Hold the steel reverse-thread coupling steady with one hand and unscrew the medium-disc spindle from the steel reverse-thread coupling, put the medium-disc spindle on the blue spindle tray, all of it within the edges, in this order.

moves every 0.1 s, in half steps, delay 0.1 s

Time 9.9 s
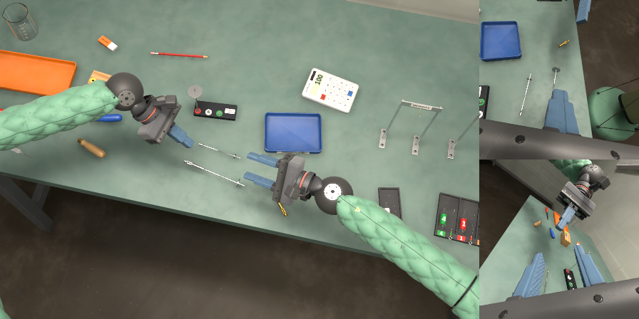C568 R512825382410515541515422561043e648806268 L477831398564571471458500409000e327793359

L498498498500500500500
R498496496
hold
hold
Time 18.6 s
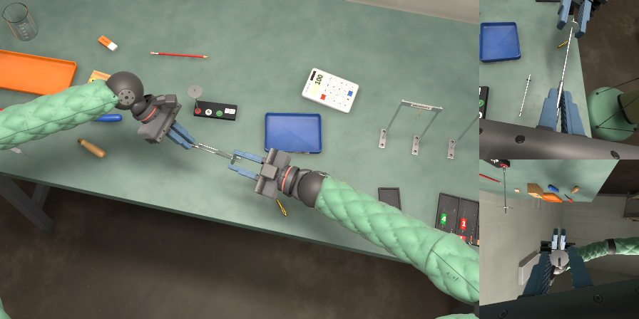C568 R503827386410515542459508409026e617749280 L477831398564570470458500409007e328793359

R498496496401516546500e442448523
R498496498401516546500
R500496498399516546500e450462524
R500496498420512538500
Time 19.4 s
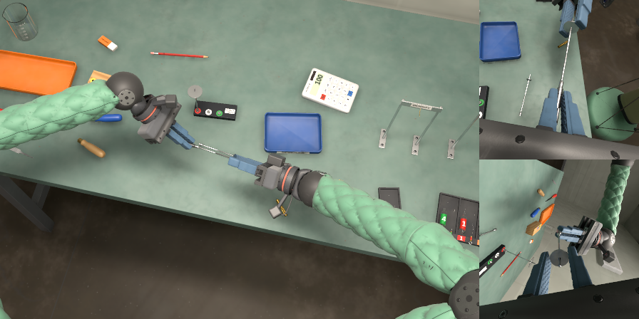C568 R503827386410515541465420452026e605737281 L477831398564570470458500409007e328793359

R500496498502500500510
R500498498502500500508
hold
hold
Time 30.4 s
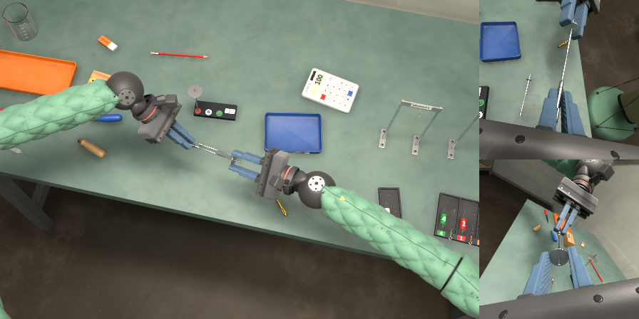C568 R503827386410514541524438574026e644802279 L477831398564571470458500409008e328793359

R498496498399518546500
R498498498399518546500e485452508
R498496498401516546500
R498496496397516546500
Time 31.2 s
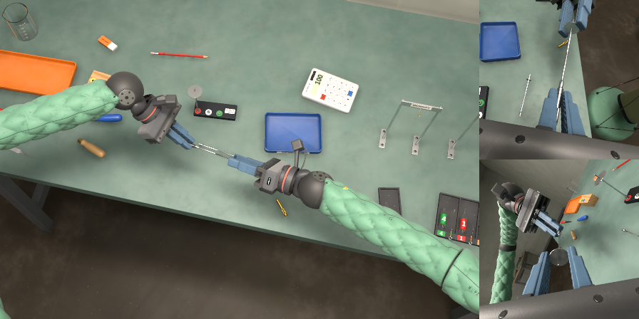C568 R502827386410514541534582546026e638782278 L477831398564571470458500409008e328793359

R498496496397518546500
R498498498398518544500
R500498498399516546500
R500498498401516546500e442418519
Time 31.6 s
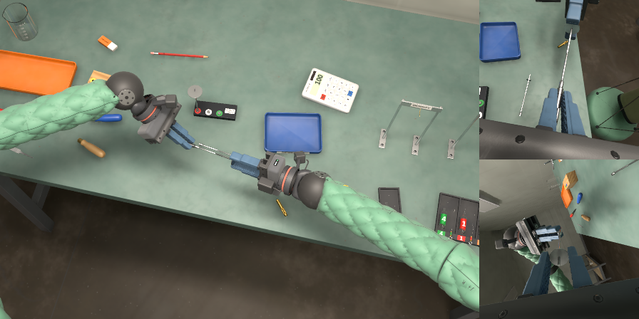C568 R503827386410514542498593464026e629765278 L477831398564570470458500409008e328793359

R498498496398516544500
R498496496398516544500
R498496496399516546500
R500498498399516546500
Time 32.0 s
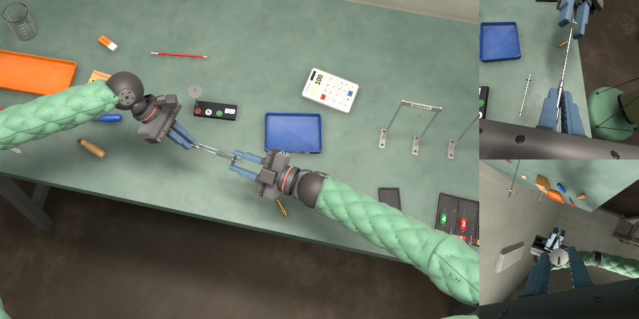C568 R503827386410514542466538414026e618750279 L477831398564570470458500409008e328793359

R500498498401514546500e442446525
R500496496399516546500
R500496496399516546500e448458522
R500496496405516545500
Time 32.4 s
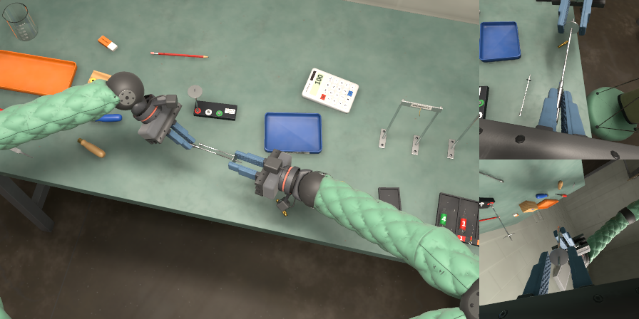C568 R503827386410515542456468416026e610741280 L478831398564571470458500409008e328793359

R500498498422512537500e480490520
R500498498456506519500
hold
R502496496
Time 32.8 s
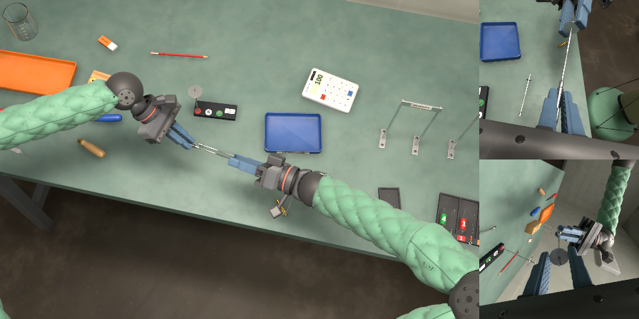C568 R503827386410515541464420451026e605737281 L477831398565570470458500409008e328793359

hold
R500496496502500500510
R500498496502500500508
hold
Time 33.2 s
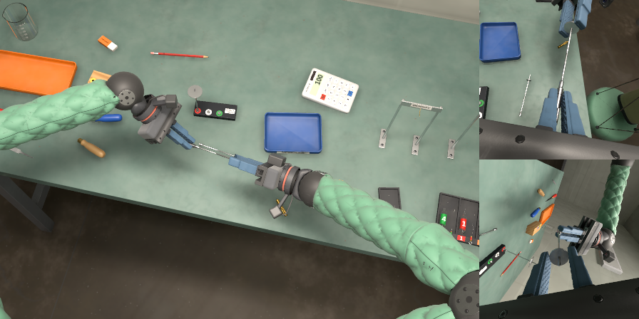C568 R503827386410515541465420452027e605737281 L477831398565570470458500409008e328793359

hold
R498496498515498492500
R498496498554492476500
R498498498588486460500
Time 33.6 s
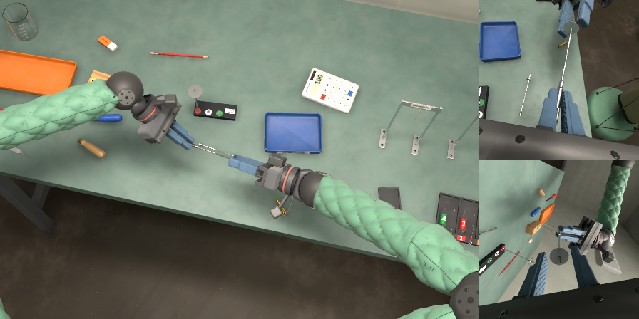C568 R503827386410515542463423448034e606738281 L477831398564571470458500409008e328793359

R500498498599482454500e542546511
R500498498603482452500e540548512
R498496498603484454500
R498496498601484454500e541556509
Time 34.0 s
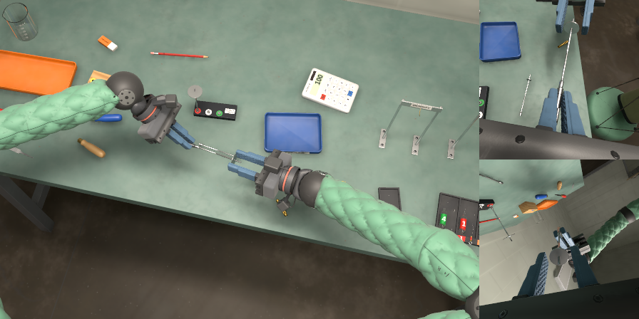C568 R503827386410515541457486411034e615747280 L477831398564571470458500409008e328793359

R498498498601484454500
R496496496603482452500
R498498496601484452500
R498496498603484452500
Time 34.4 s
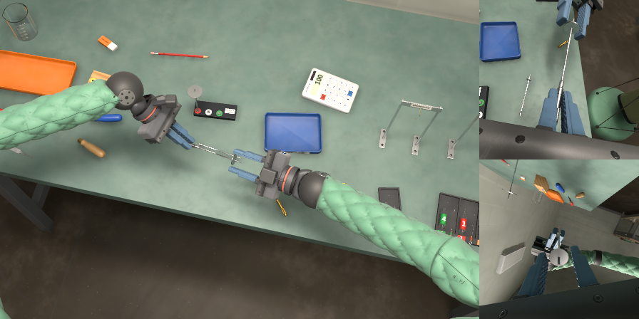C568 R503827386410514541476563426034e626760279 L477831398564571470458500409008e328793359

R500498498601484454500e532566512
R498498498603482454500
R498498498601482454500
R498496498603484454500
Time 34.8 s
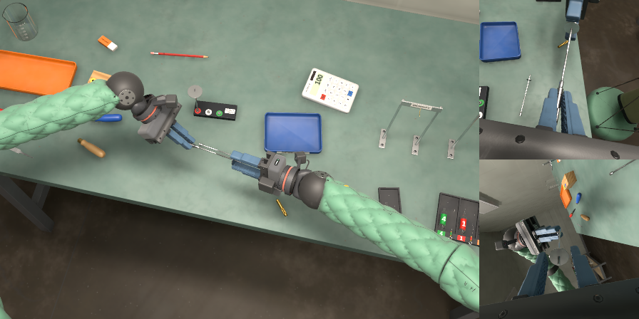C568 R503827386410515541516599499034e636777278 L477831398564571470458500409008e328793359

R498496498603484454500
R498496496603484454500
R498496496603484452500
R498498498601484454500
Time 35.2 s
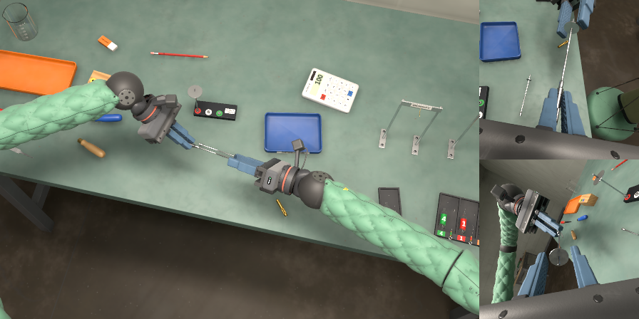C568 R503827386410514542541562567034e641790278 L477831398564571470458500409008e328793359

R498496498601482454500
R500498498601482454500
R498496498603484452500
R498496498599484454500
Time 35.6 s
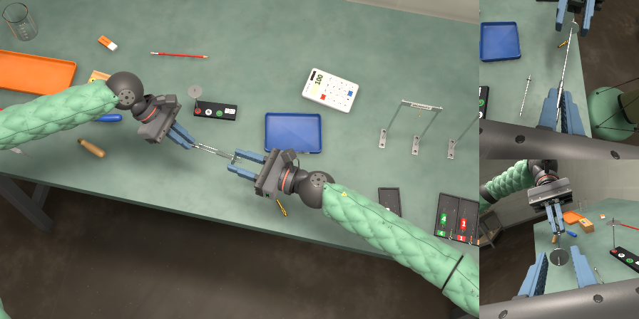C568 R503827386410515541539484591034e643800278 L477831398564571470458500409008e328793359

R498496496599484454500
R498498496586486462500
R498496498548492478500
R498496498
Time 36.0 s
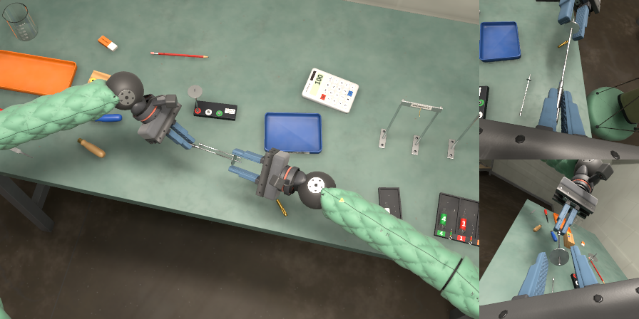C568 R503827386410514542517423562034e645806279 L477831398564571470458500409008e328793359

hold
R498498496500500500488
hold
hold
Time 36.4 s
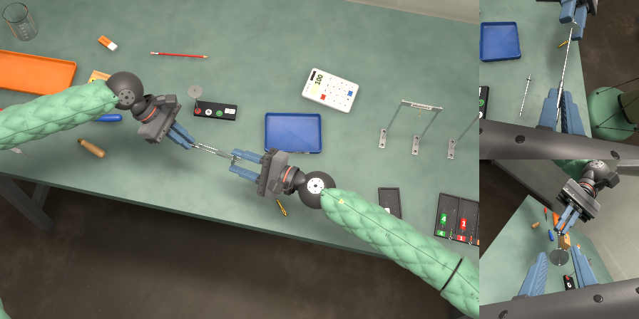C568 R503827386410515542515422560026e645806279 L477831398564571470458500409008e328793359

R498496498
R498496498485502508500e493488511
R498496498446508524500
R498496498412514538500
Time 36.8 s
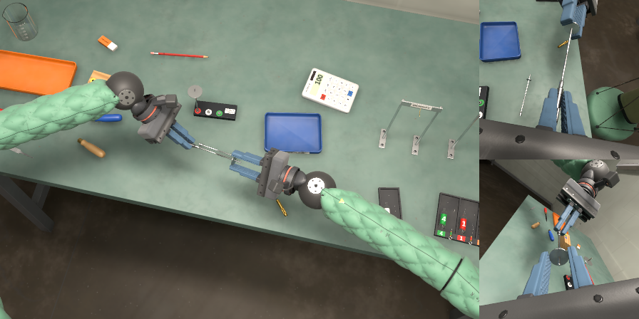C568 R503827386410514541519428567026e644803279 L477831398564571470458500409008e328793359

R498496498401516546500
R498498498401516546500
R498498498399516546500
R498496498397516546500
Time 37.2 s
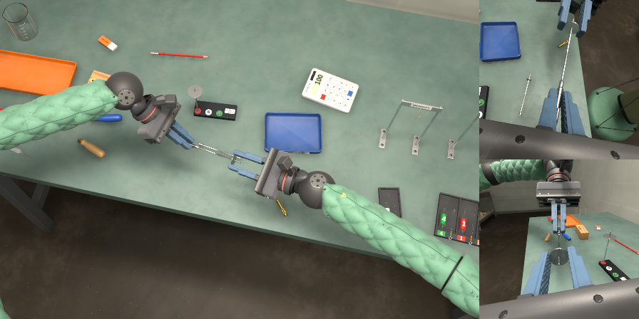C568 R503827386410514541542500591026e642795278 L477831398564571470458500409008e328793359

R498496496398516544500
R498496496397516546500
R496496498401516546500
R498498498399516546500
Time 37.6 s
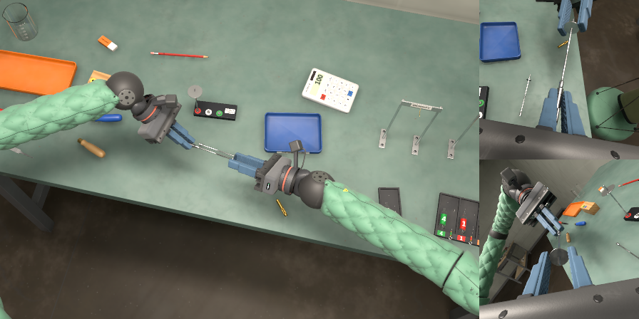C568 R503827386410514541538573557026e639785278 L477831398564570470458500409008e328793359

R498498498397516546500
R498496498400516544500
R498496498398518544500
R498496496398518544500
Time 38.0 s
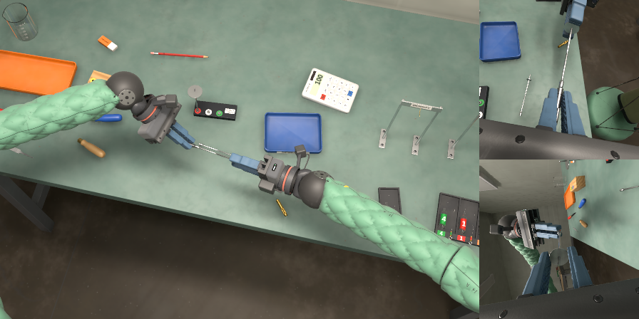C568 R503827386410514541513599495026e635776278 L477831398564571470458500409008e328793359

R498498496399516546500e448420518
R498498498397516546500
R498498498399516546500
R498498498399516546500
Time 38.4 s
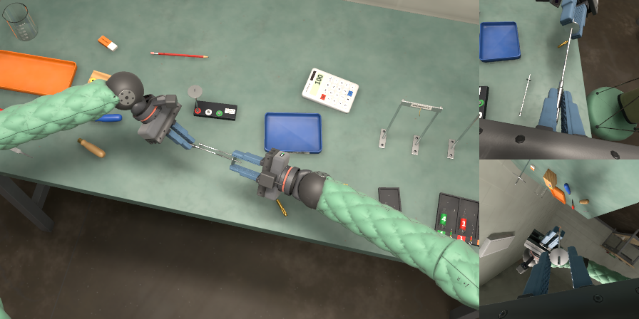C568 R503827386410514542474560424026e624757279 L477831398564570470458500409008e328793359

R500498496399516546500e440432521
R500496496399516546500
R498496496399516546500
R498498498399516546500e445454527
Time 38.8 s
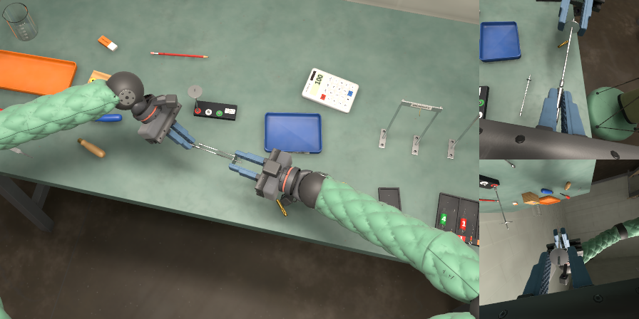C568 R503827386410514542456482412026e613745280 L477831398564571470458500409008e328793359

R498498498397516548500
R498496498414514540500e454466523
R498496496452506522500
R498496496
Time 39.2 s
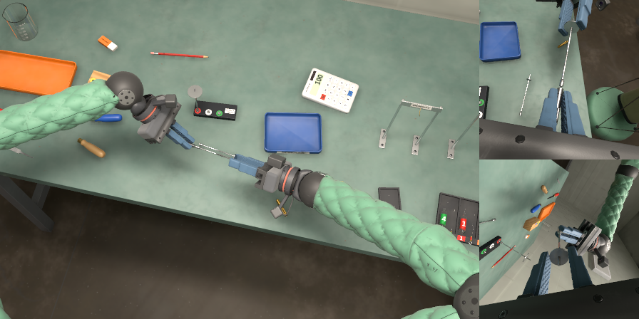C568 R503827386410515542462425446026e606738281 L477831398564570470458500409008e328793359

hold
hold
R509496495506500497500e515518506
R519496494515498494500e538534496
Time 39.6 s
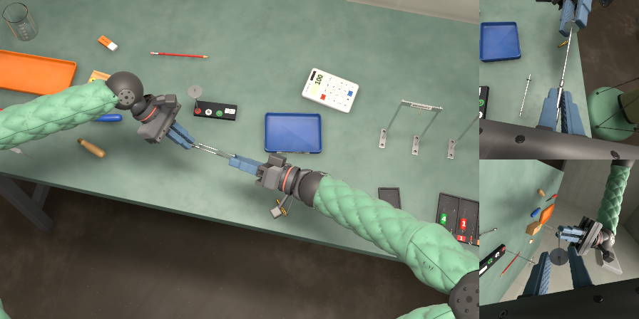C568 R503827386410515541464420452026e605737281 L477831398564570470458500409008e328793359

R532496496535494486500e573568485
R536498502554490476500e581582485 L502500496
R544500513570488464500e557564491 L503514492500494502500
R545504523583486452500e532540498 L503532488500488504500
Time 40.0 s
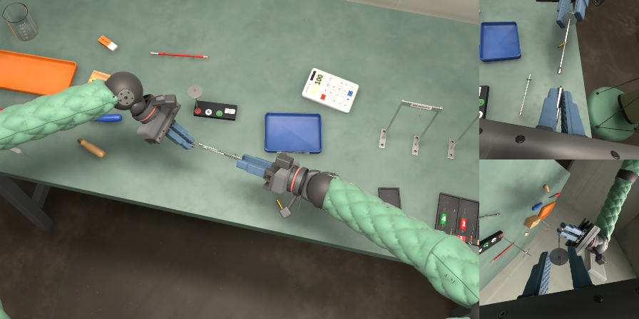C568 R509827386410514541459438433026e618749276 L477832398564570470458500409008e328793359

R541506527586484446500e517526506 L500550484503480506500
R538508532588482443500e514524513 L502566482503472508500
R536510534584478444500 L504570483503468508500
R539512538584476444500 L505574487503466510500
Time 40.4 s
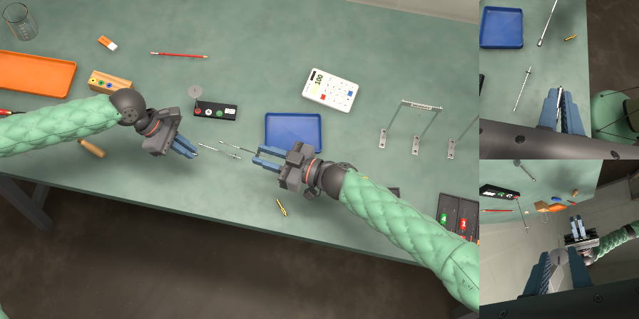C568 R519829393412523542461515409026e625756274 L478844395565574482474499403008e326789357

R535512540582474444500 L501580492503466510500e522462497
R533512540582472442500 L501582492503468510500e530456501
R531514541580470442500 L497576494503476506500e533472508
R529514541578466443500 L498566496500486504500e530488515
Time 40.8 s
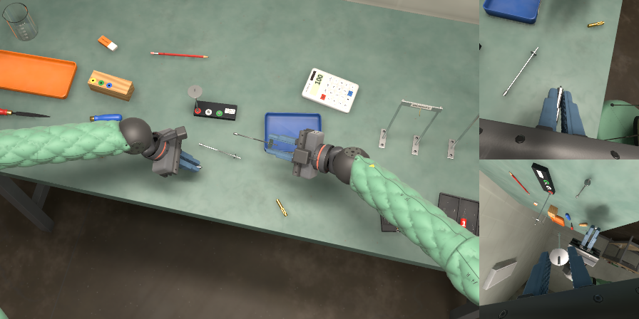C568 R526832400415533542491568428026e626759276 L480859393563578497495500400008e329782356

R529518543578462441500 L496556496500492502500e524506517
R529516543578460441500 L498542498e520516518
R527518543574456441500 L498524498
R527518543572454441500 L498512496
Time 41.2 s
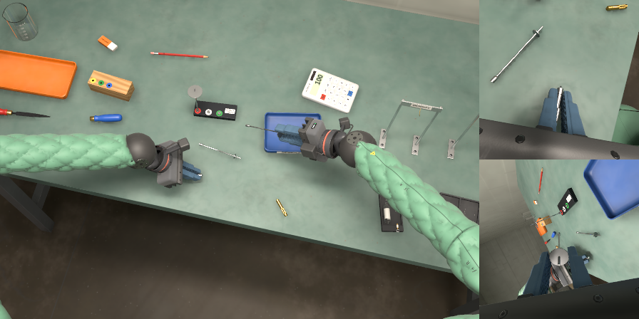C568 R533836410421545541540589479026e626762281 L479872393562579501502500400008e333780357

R525520543572450441500
R525522539568448444500
R523524540564446444500
R521524538560446447500 L500498498
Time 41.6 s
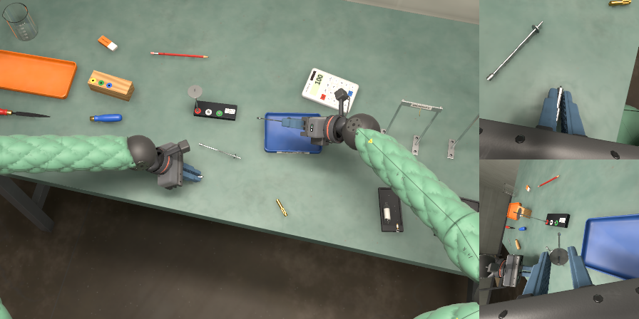C568 R540842420428558539570554548026e626767289 L479873393561579501502500400008e334781358

R516524530553450452500
R513524525542458459500
R508524515527470469500
R505522509517480476500
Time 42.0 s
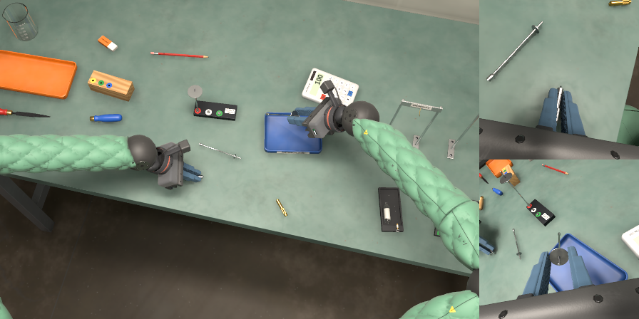C568 R543848427436567538557508582026e624770295 L479873393561579501502500400008e334780358

R502514504509490487500
hold
hold
R498494496
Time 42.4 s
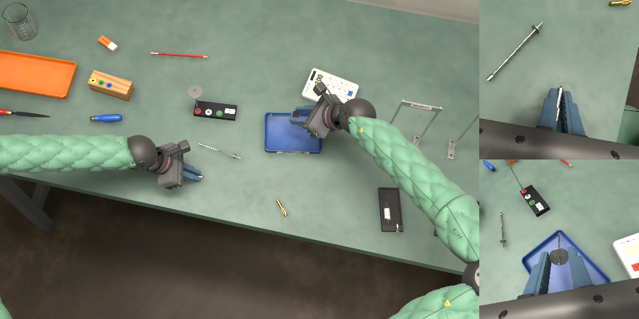C568 R544851428439570537552499586026e624769296 L479873393561579501502500400008e334781358

hold
hold
R500514496
R503530494498502500500
R511534491
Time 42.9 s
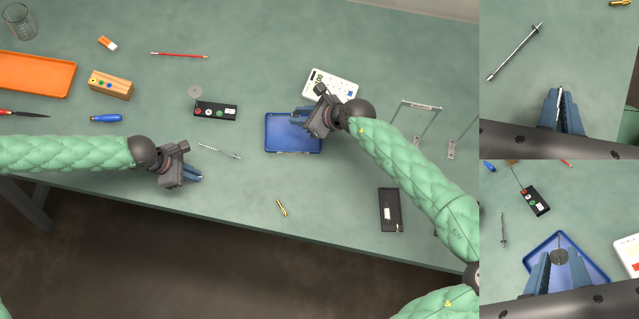C568 R544853428439570537552500585026e624771297 L479873393561579501502500400008e334781358

R517526488
R518528484 L498498498
R518530484
R516534486
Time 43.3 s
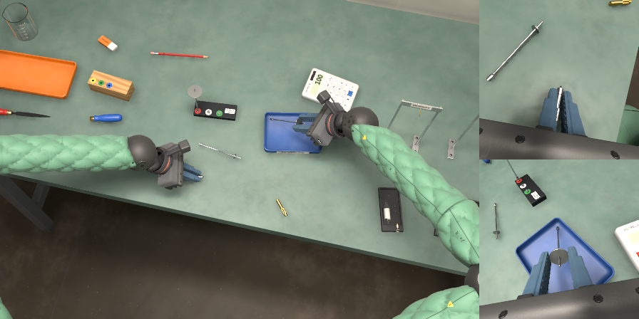C568 R547859426439570537553501585026e626773296 L479873393561579501502500400008e334781358

R517536488
R513536490
R509534493
R503526494
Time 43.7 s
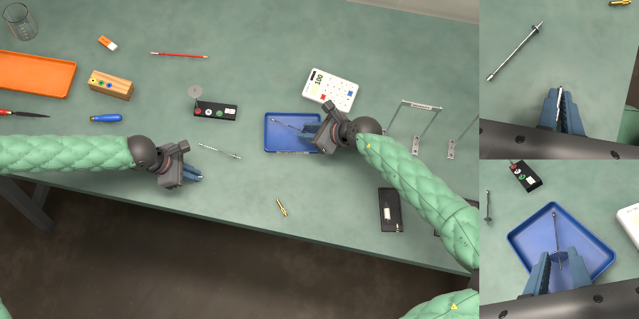C568 R551867424439570537552500585026e629778295 L479873393562579501502500400008e334781358

R502514496
R500506496
hold
hold
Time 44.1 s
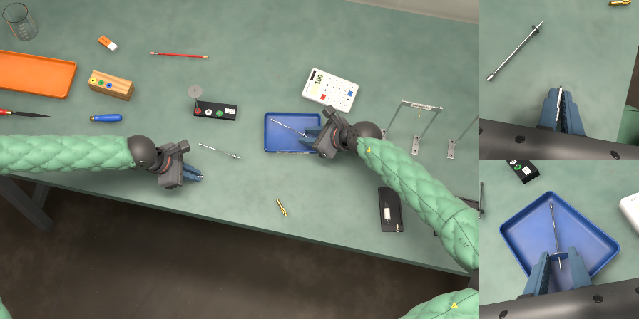C568 R552872423439570537553500585026e630780295 L479873393562579501502500400008e334781358

R498496498
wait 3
R498496498500500500510 L498498498500500500516
R498496498500500500508
hold
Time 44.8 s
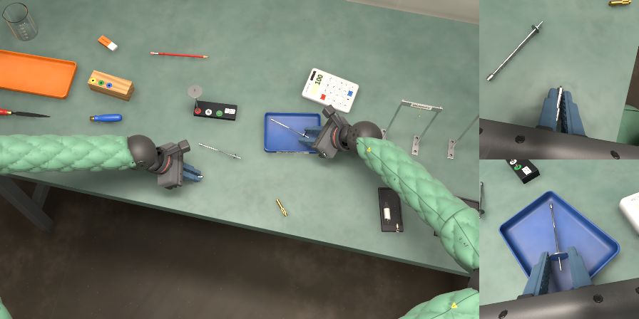C568 R552872423439570537553501585026e630780295 L479873393561579501502500400017e334781358

hold
R500492498 L498492498
R502476496 L496478498
R505456493 L492456497
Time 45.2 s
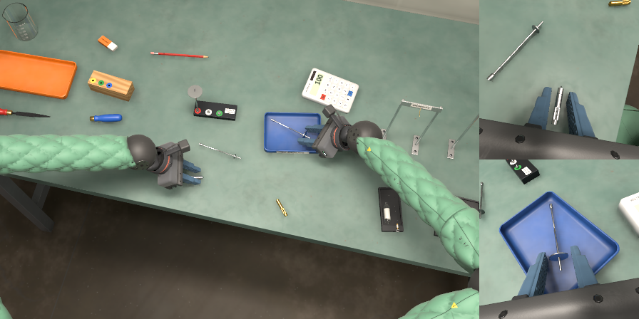C568 R552870423439570537553501585034e630780295 L479872393561579501502500400024e333780357

R511434489 L483434496
R518420484 L473420497
R526414481 L463416496e465492472
R532418478 L459420497e465496472
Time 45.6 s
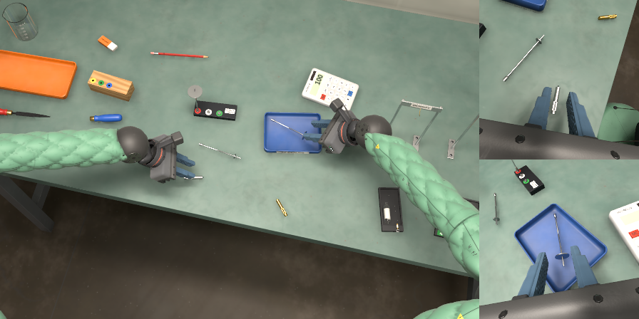C568 R555858421439570537553501585034e631776289 L475859393561579501502500400024e328778353

R532434478 L462434498e467500476
R524456483 L470458498
R511478491 L484478500
R502492498
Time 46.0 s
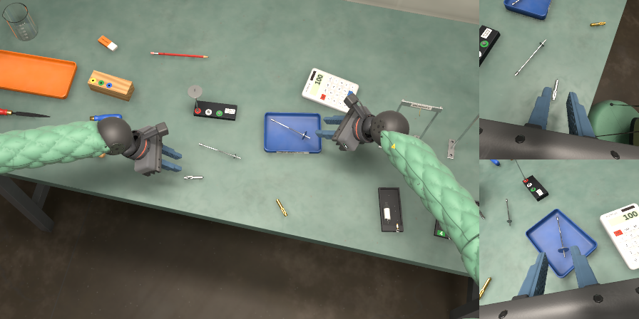C568 R561846417439570537553501585034e633773280 L468848392561579501502500400024e320776346

L498498498
R498496498
hold
hold
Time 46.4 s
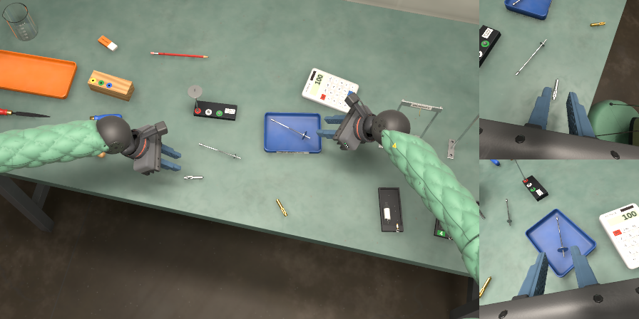C568 R562846417439570537553501585034e633773280 L468847393561579501502500400024e319776346

R498494496
R498494496 L498498498
R498496496
hold
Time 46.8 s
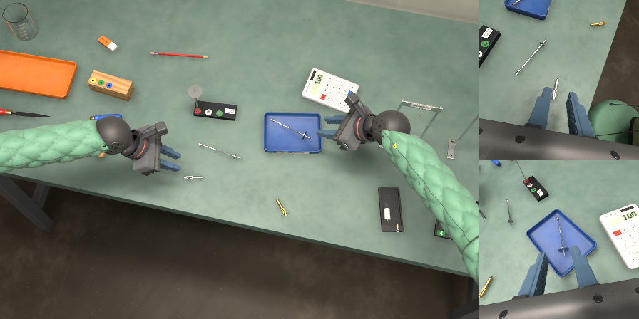C568 R561845417439570537553501585034e633773280 L468847392561579501502500400024e319776346

hold
hold
hold
hold
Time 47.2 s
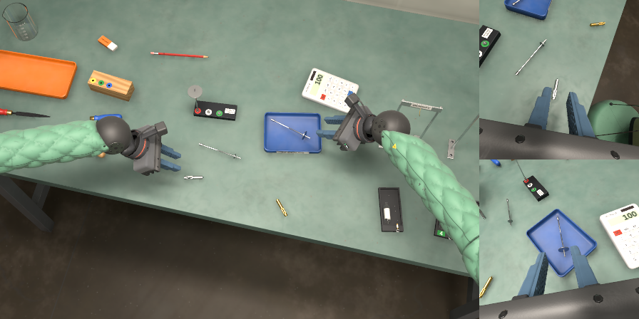C568 R561845417439570537553501585034e633773279 L468847392561579501502500400024e319776346

hold
hold
hold
hold
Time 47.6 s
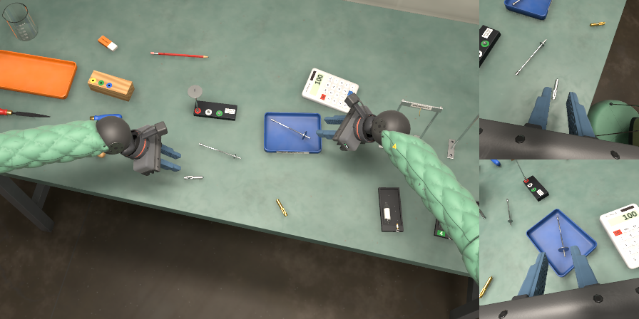C568 R561846417439570537553501585034e633773279 L468847392561579501502500400024e319776346

done
